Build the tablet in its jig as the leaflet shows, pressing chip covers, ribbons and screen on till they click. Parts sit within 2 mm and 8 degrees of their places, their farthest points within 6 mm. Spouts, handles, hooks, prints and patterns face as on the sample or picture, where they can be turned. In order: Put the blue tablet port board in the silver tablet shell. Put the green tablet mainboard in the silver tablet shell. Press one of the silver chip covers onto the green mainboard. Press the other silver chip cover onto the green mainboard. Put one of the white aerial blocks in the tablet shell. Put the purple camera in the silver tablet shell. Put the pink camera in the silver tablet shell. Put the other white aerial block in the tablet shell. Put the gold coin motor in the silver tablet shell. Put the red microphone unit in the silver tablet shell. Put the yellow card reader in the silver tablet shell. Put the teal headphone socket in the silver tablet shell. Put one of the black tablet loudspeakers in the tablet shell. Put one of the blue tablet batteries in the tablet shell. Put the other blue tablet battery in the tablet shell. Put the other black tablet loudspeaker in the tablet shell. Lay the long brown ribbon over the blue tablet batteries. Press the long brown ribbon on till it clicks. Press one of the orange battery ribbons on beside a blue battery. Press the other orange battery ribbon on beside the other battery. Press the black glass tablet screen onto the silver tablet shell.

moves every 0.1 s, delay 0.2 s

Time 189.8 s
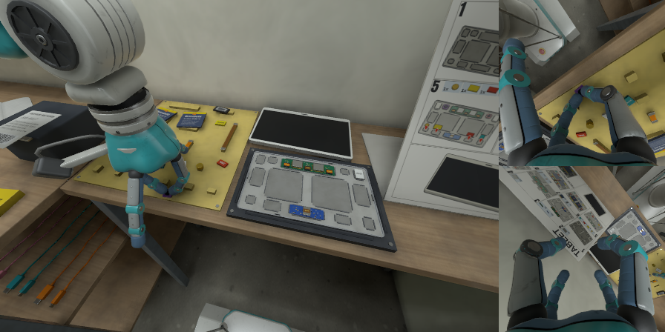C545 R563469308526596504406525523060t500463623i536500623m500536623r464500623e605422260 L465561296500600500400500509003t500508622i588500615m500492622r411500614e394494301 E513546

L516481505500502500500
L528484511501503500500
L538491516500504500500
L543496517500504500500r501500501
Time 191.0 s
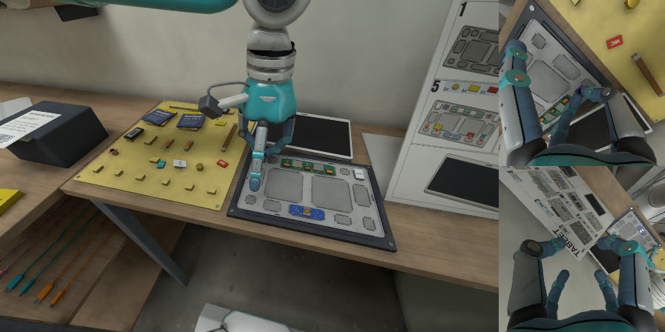C545 R563469308526596504406525523060t500463623i536500623m500536623r464500623e605422260 L507555314500600500402500522003t500508622i587500616m500492622r413500616e434493311 E513546

hold
hold
hold
L500500499
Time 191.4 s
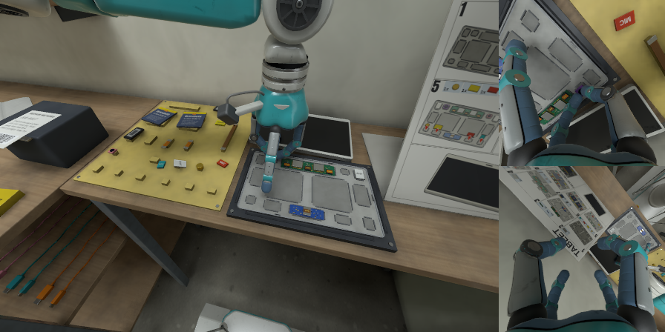C545 R563469308526596504406525523060t500463623i536500623m500536623r464500623e605422260 L510558315500600501403500523003t500508622i587500616m500492622r413500616e439494310 E513546

L500502499
L500502499
hold
L499500499
hold
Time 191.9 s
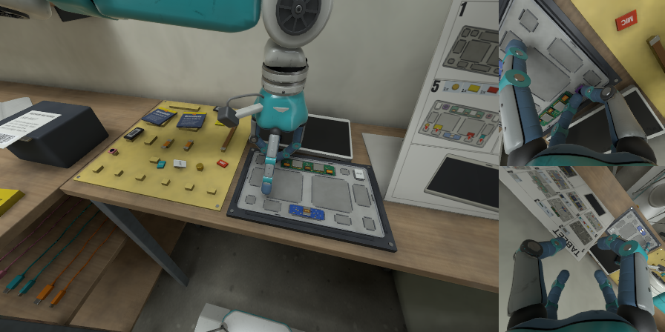C545 R563469308526596504406525523060t500463623i536500623m500536623r464500623e605422260 L510559315500600501403500523003t500508622i587500616m500492622r413500616e439495309 E513546

hold
L500498500
hold
Lt500500499i502500499m500502499r498500498
Lt500503500i506500496m500498500r494500495
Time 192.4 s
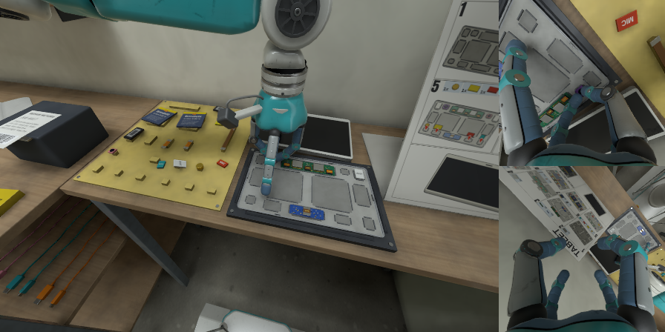C545 R563469308526596504406525523060t500463623i536500623m500536623r464500623e605422260 L510560315500600501403500523003t500508622i587500616m500492622r413500616e439495309 E513546

Lt500505501i509500493m500495501r491500493
Lr493500495
Lt500503501i505500496r496500497
Lr498500498
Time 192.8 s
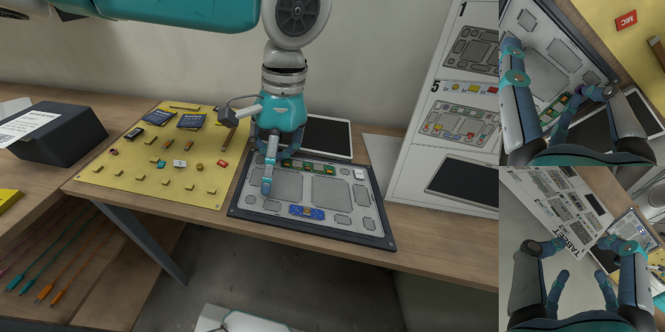C545 R563469308526596504406525523060t500463623i536500623m500536623r464500623e605422260 L510560315500600501403500523006t500510622i591500613m500491622r409500612e439495309 E513546

Lr499500499
hold
hold
L497491499
L491484499500501500500
